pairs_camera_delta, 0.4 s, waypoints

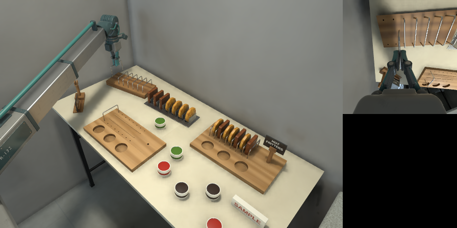R -308 -286 1419, 0 76 65, 85 34 -40, 3. Base. Camera 1636, 0 -76 -65

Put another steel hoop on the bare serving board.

position x=+16 y=+100 z=-135 rotation rx=+0.0 ry=+4.5 rz=+3.9 grip=-3 | base forward=+0 left=+0 turn_left=+0.0
